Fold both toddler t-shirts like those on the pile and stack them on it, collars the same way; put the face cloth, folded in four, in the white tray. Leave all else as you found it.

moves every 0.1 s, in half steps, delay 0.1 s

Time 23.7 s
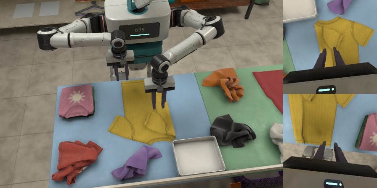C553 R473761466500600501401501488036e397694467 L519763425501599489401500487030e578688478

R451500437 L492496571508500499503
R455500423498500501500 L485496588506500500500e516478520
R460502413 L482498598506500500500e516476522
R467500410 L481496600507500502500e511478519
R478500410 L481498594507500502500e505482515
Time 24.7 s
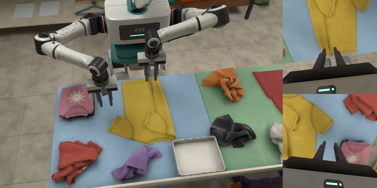C553 R457762425500600501401500488036e394701466 L509762467500600499401500487033e581679485

R526522442 L405522526e408498474
R526528448 L408528521e409506478
R524532455 L417532517e417512481
R522540467 L435540513501500502500e432518484
R517546477 L454546508e448520487
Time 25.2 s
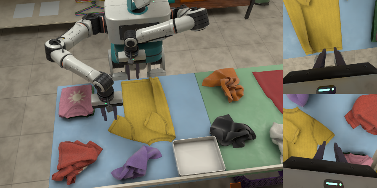C553 R463768410500600501401500488036e406704459 L486768474501600500401501487033e557679479

R513544484 L470546505
R509536490 L479536501
R505520496 L489520500
hold
hold
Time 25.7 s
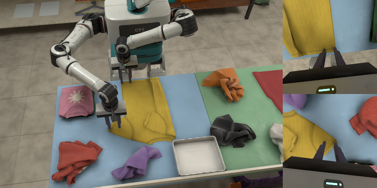C553 R466778406500600501401500488036e410708456 L477778476500600500401500487033e547684476

hold
R499504498 L500504500
R497508499 L498508501
R496510499 L498510501
R495508498 L497508499
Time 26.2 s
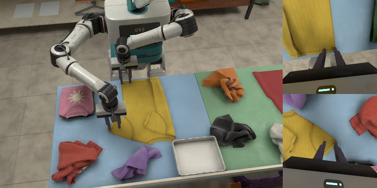C553 R466779406500600500401500488036e410709456 L477779476500600500401500487033e547684476

L497504499500500500497
L498502501500500500509
hold
L500500500
hold
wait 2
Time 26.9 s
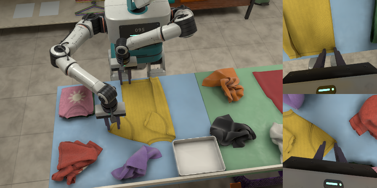C553 R465780406500600500401500488036e410709456 L477780476500600500401500487032e547685476

L500500500500500500490
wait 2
R500502500 L500502500
R500504500 L500504500500500500508
R500506500 L500504500
R500508500 L500504500
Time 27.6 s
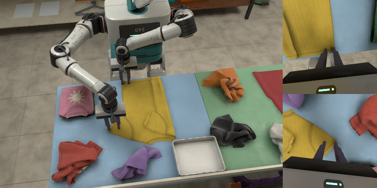C553 R465780406500600500401500488036e410709456 L477780476500600500401500487023e547685476

R500508500
L500506500
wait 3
R500508500
hold
hold
R503508501500500500493 L502506499500500500494
R507508502 L506506500
R509508501502500499490 L509506501500500500490
R509508501 L509506501
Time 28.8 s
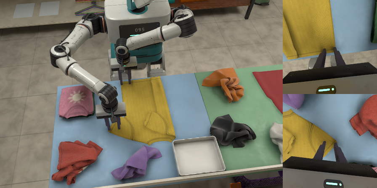C553 R466781406500600500401500488036e410710456 L477780476500600500401500487033e547685476

R507508502500500500490 L506506500500500500492
R507508502500500500490 L509506501
R507508502500498500495 L506506500500500500495
R507508502 L506506500
R507508502502500499496 L506506500500500500497
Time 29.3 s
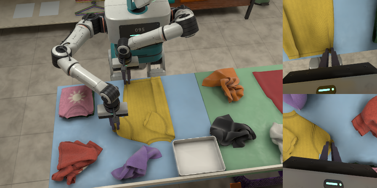C553 R468781406500600500401500488012e411710456 L479780476500600500401500487010e548685476

R507508502 L509506501
R505508502502500499495 L509506501
R505508502
hold
hold
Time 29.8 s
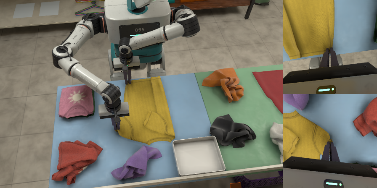C553 R469781406500600500401500488004e412710455 L480780476500600500401499487006e550684476

hold
hold
L502508499
hold
hold
hold
hold
hold
hold
hold
L502506499
hold
L502508499
hold
hold
hold
hold
hold
L502506499
hold
L502508499
hold
hold
hold
hold
hold
hold
L502506499
hold
L502508499
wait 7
L502506499
hold
R498510501 L502508499
hold
hold
R500508500
hold
hold
hold
